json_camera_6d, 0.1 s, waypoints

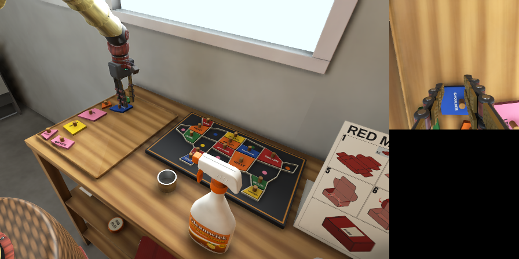R -297 -132 971, -5 78 63, -58 49 -65, 34. Base. Camera 1450, 6 -78 -63
{"arm": {"position": [-0.297, -0.132, 0.971], "rotation": [0.813, 0.396, -0.426, -0.580, 0.490, -0.651], "gripper": 0.034}, "base": [0.000, 0.000, 0.000]}

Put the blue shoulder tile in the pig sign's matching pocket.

{"arm": {"position": [-0.334, -0.136, 0.986], "rotation": [0.865, 0.354, -0.357, -0.499, 0.524, -0.690], "gripper": 0.034}, "base": [-0.001, 0.000, 0.000]}
